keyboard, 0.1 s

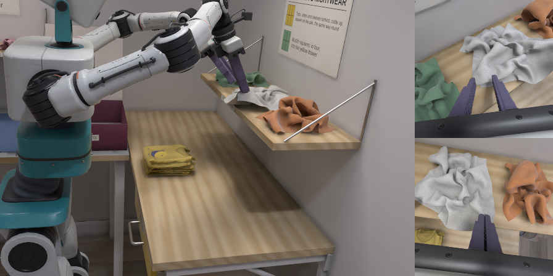R 140 293 1207, 44 89 12, 26 1 -97, 2. L 120 315 1420, 67 73 -15, -21 0 -98, 38. Base. Camera 1504, 3 36 93, 100 -9 0

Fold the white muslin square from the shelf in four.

R> a7 r10 w3 l1 z2 L> a13 r6 w12 q1 j1 z4
